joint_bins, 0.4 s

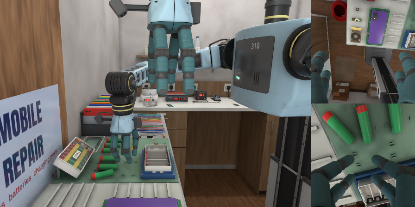R joints 80 15 -92 81 -97 87 -4, 476 -24 61, -6 -4 -100, -34 -94 6, 27, tips 19 -21 131, 19 21 131, -19 21 131, -19 -22 131. L joints 119 62 -93 112 -68 106 -37, 402 251 314, 0 0 -100, 0 -100 0, 112, tips 19 66 131, 19 -66 131, -19 -66 131, -19 66 131. Torso joints 782. Base. Camera 467 617 351, -12 -97 -20, -99 12 1

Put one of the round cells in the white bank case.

130 114 127 97 128 123 54 61 128 128 128 128 128 128 128 128 128 128 128 128 128 128 128 128 128 128 128 255 128 128 128 128 128 128 128 128 128 128 128 128 128 128 128 128
